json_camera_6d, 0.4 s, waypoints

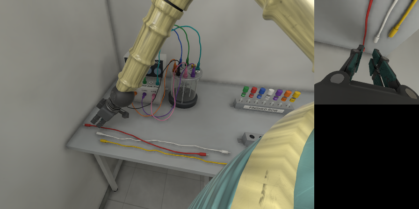R -267 71 707, -61 45 65, -30 63 -72, 26. Base. Camera 602, -1 -75 -66
{"arm": {"position": [-0.267, 0.071, 0.707], "rotation": [0.731, 0.636, 0.249, -0.301, 0.627, -0.718], "gripper": 0.026}, "base": [0.000, 0.000, 0.000]}

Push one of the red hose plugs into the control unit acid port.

{"arm": {"position": [-0.340, 0.078, 0.752], "rotation": [0.425, 0.734, 0.530, -0.194, 0.645, -0.739], "gripper": 0.030}, "base": [0.000, 0.000, 0.000]}
